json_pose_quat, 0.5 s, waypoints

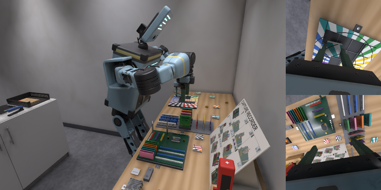R 396 -182 278, -1 0 -100, 0 100 0, 110. L 225 479 52, 0 0 -100, 99 17 0, 46. Base. Camera 547 -1048 602, -41 85 -34, 91 41 -6
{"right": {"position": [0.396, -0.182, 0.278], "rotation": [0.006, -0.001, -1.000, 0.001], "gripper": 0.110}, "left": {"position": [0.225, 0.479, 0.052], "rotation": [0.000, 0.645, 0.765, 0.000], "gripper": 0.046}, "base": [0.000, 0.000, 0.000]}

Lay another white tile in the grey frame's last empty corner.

{"left": {"position": [0.205, 0.502, 0.042], "rotation": [0.000, 0.686, 0.728, 0.000], "gripper": 0.037}}
